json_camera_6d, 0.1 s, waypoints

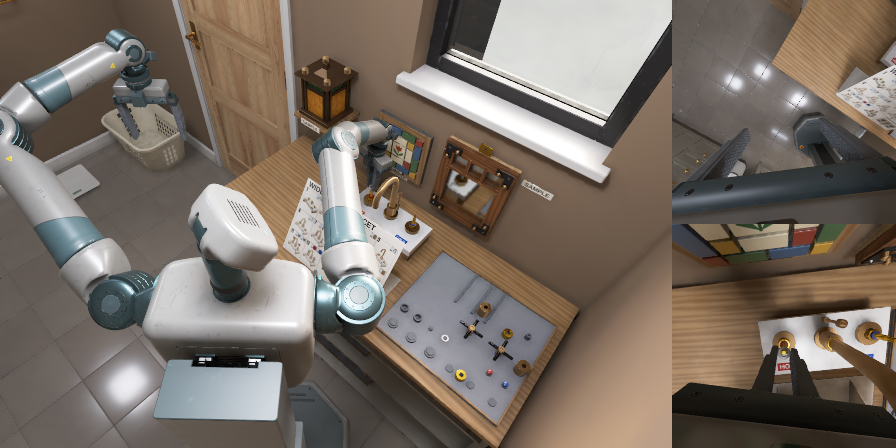R 138 -148 1560, -2 63 78, 54 66 -52, 22. L -508 -258 1179, -2 63 78, 100 2 1, 128. Base. Camera 1279, 2 -63 -78
{"right": {"position": [0.138, -0.148, 1.560], "rotation": [0.840, -0.410, 0.356, 0.542, 0.660, -0.520], "gripper": 0.022}, "left": {"position": [-0.508, -0.258, 1.179], "rotation": [0.016, -0.776, 0.631, 1.000, 0.025, 0.005], "gripper": 0.128}, "base": [0.000, 0.000, 0.000]}

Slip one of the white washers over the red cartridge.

{"right": {"position": [0.138, -0.136, 1.574], "rotation": [0.840, -0.410, 0.356, 0.542, 0.660, -0.521], "gripper": 0.000}, "left": {"position": [-0.508, -0.258, 1.179], "rotation": [0.016, -0.777, 0.630, 1.000, 0.026, 0.006], "gripper": 0.128}, "base": [0.000, 0.000, 0.000]}
